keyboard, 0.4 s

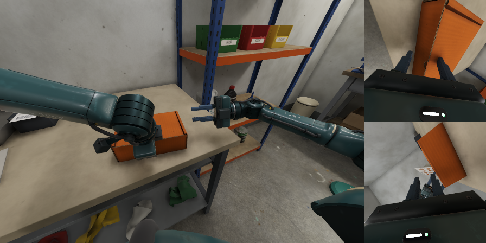R 47 258 394, -99 10 -2, 10 94 -33, 28. L -109 301 287, -13 85 51, -20 -52 83, 63. Base. Camera 1215, 0 60 80, 100 0 0

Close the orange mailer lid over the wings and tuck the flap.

L> a15 r47 s7 i1 q1 j1 x26
